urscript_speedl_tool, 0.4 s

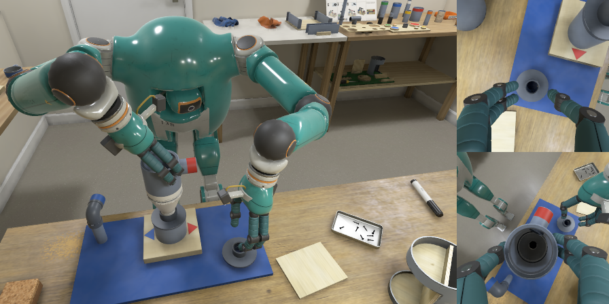R -128 380 462, 33 89 30, 68 -1 -73, 67, tips 0 -46 145, 12 37 146, -12 40 146. L 33 523 411, -21 97 -8, -39 -1 92, 46, tips 0 32 145, 12 -31 147, -12 -31 146. Base. Camera 612, 1 60 80, 100 -1 0

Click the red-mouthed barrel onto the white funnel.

speedl(in_tool([-0.006, 0.000, 0.012, 0.00, 0.00, 0.00]), a=5) # right
rq_move(151) # right
set_thumb([0.000, 0.058, -0.024]) # right
set_index([0.000, -0.043, -0.016]) # right
set_middle([0.000, -0.044, -0.014]) # right
speedl(in_tool([0.000, 0.000, 0.000, 0.00, 0.00, 0.00]), a=5) # left
rq_move(161) # left
set_thumb([0.000, 0.000, 0.000]) # left
set_index([0.000, 0.000, 0.000]) # left
set_middle([0.000, 0.000, 0.000]) # left
set_base([0.000, 0.000, 0.000])
